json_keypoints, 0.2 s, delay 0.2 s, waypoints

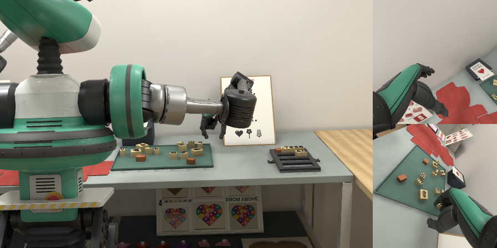R 525 -436 68, 10 -2 -99, 21 98 0, 23, tips 15 21 124, 15 74 125, 7 43 74, -10 40 66, -21 39 59. L 587 50 401, 0 0 -100, -100 0 0, 96, tips 15 12 123, 21 -106 124, 4 -106 125, -13 -107 122, -28 -104 102. Base. Camera -1196 -367 551, 97 2 -25, 1 -100 -4
{"right": {"points": [512.9, -433.3, 187.3, 520.7, -457.1, 68.0, 529.7, -415.1, 67.9], "thumb": [14.8, 20.5, 123.9], "index": [14.6, 73.6, 125.0], "middle": [6.5, 43.3, 74.1], "ring": [-9.7, 40.1, 66.3], "little": [-20.9, 38.8, 59.4]}, "left": {"points": [586.6, 50.5, 521.1, 528.9, 50.1, 400.9, 644.9, 50.1, 401.2], "thumb": [15.1, 12.0, 123.1], "index": [21.1, -105.7, 124.2], "middle": [4.0, -106.2, 125.3], "ring": [-12.5, -106.9, 121.6], "little": [-28.1, -104.4, 102.2]}, "base": [0.0, 0.0, 0.000]}

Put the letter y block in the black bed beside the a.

{"right": {"points": [552.7, -342.4, 185.1, 560.5, -363.1, 65.3, 549.4, -321.8, 65.0], "thumb": [15.0, 21.2, 123.9], "index": [14.5, 73.4, 125.0], "middle": [6.5, 43.5, 74.4], "ring": [-9.8, 40.2, 65.6], "little": [-20.7, 38.6, 59.3]}, "left": {"points": [587.2, 50.9, 520.6, 529.1, 50.9, 400.6, 645.1, 50.9, 400.5]}, "base": [0.3, 0.1, 0.000]}
